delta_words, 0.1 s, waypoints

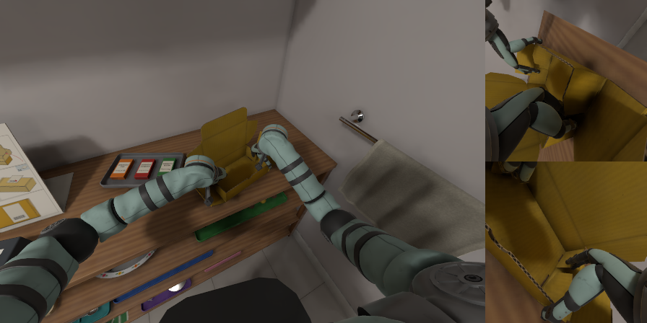R 86 509 474, 32 94 10, -58 12 80, 81, tips 13 -7 102, 18 88 105, 1 90 106. L -100 531 384, -40 89 24, -73 -15 -66, 0, tips 13 -31 104, 17 -40 105, 5 -41 103. Base. Head -13 43. Camera 1419, 1 74 68, 100 -2 0

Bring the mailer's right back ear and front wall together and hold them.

R right 0 tipaway 0t500500500i499502499m504500500 L down 2 tipnear 1t505465479i497523486m499509494 B500500500 E502500
